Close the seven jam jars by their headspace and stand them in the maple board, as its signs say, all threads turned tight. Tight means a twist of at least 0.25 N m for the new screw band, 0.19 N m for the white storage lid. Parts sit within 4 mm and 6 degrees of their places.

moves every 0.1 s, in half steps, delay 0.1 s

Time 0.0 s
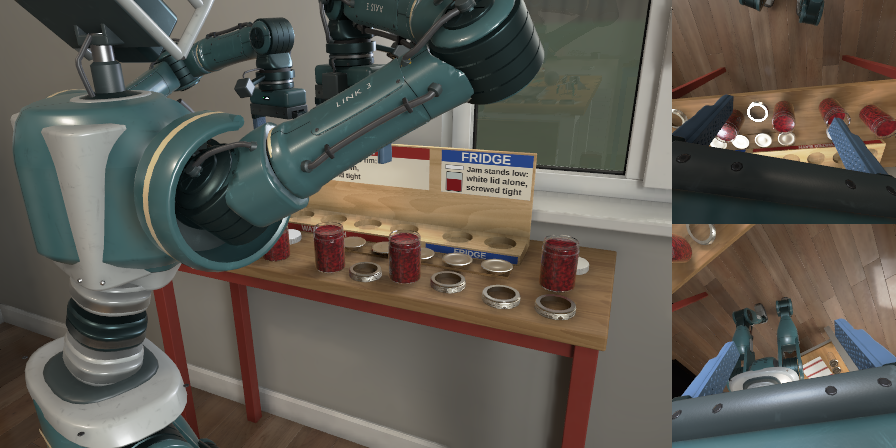C521 R503551450501600500569500427110e533509381 L471564498499600500431499573110e415522547

hold
R500494500 L500494500
R500480500e500482500 L500480500e500482500
R500464500e500464500 L500464500e500464500
R500454500e500454500 L500454500e500454500
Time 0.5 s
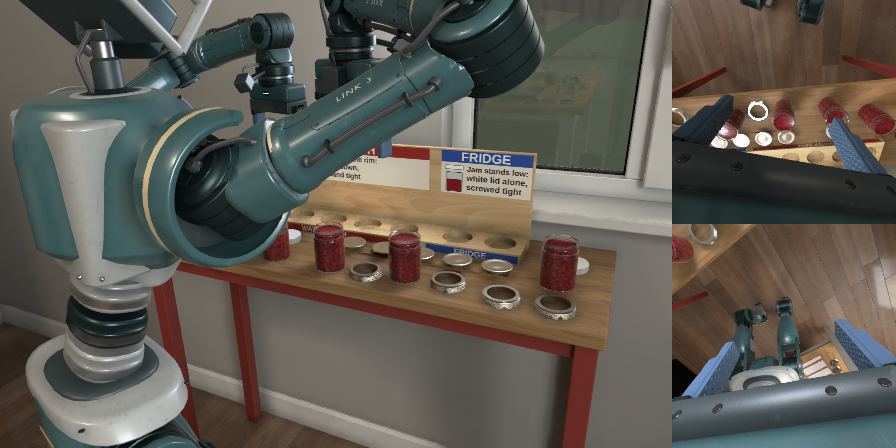C521 R504547450501600500569500427110e533508381 L471561498499600500431499573110e415521547

R500450500e498454501 L500450500e500454500
R500454500e500456500 L500454500e500456500
R500462500e502460499 L500462500e500458500
R500476500e502468499 L500476500e501468502
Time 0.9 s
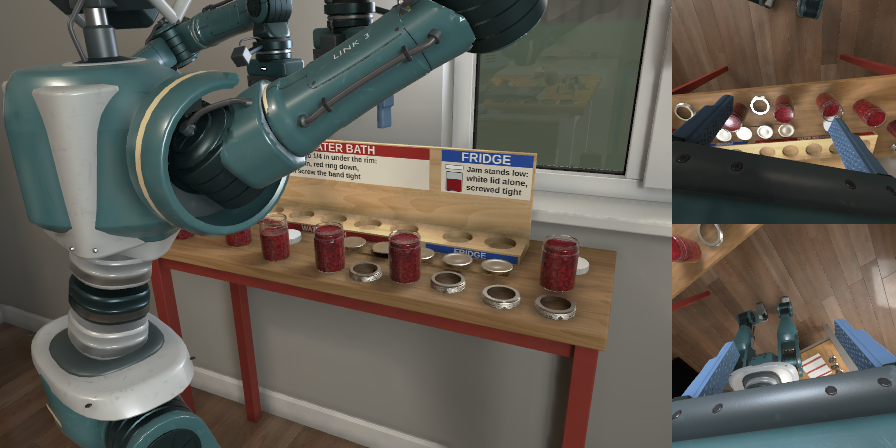C521 R503537450501600500569500427110e533498381 L471551498499600500431499573110e415511547

hold
hold
hold
hold
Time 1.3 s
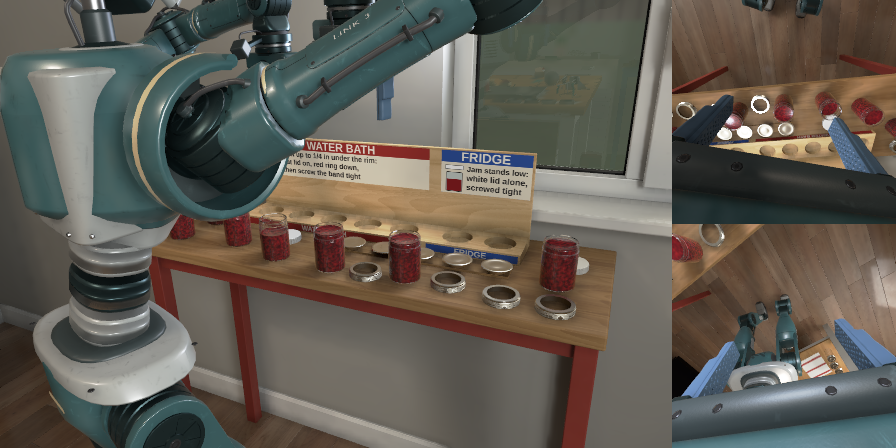C521 R504535450501600500569500427110e533494381 L471549498499600500431499573110e415507547

hold
B502500502
B511500512
B526501526
B540501541
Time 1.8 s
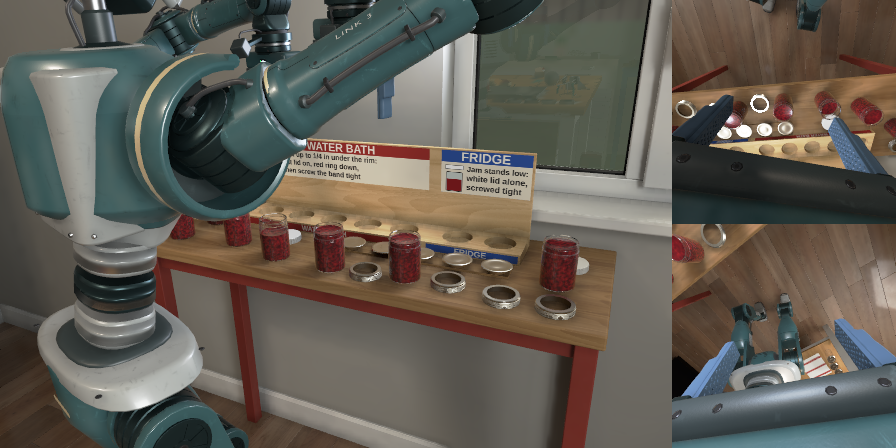C521 R504535451501600501570500428110e535494384 L471548499500600501430499572110e415507548

B551502551
B557503558
B558504560
B554503557
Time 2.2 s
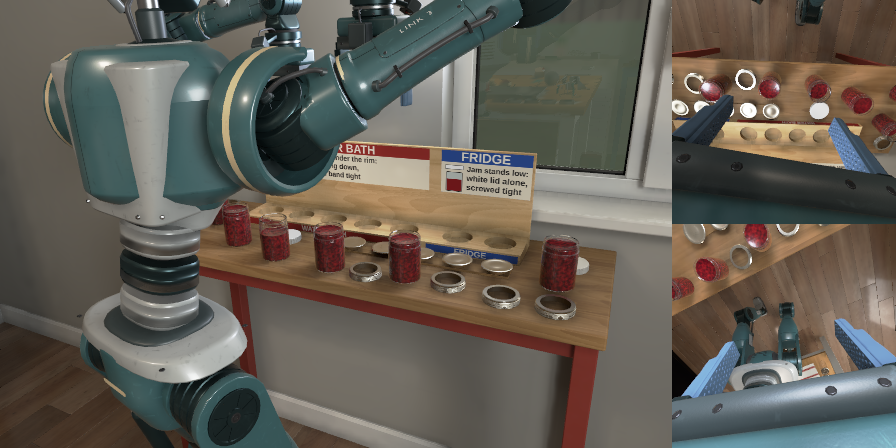C521 R514535479501600500579500439110e554494416 L475549522499600500421499561110e411507561

B547502549
B537501538
B523501524
hold
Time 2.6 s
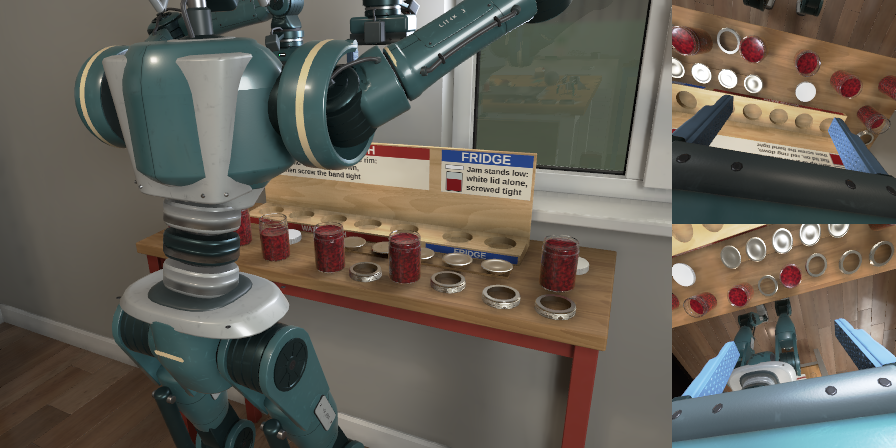C521 R520535510500600500588500452110e568494453 L474549546499600500412499548110e405507574

hold
hold
hold
hold
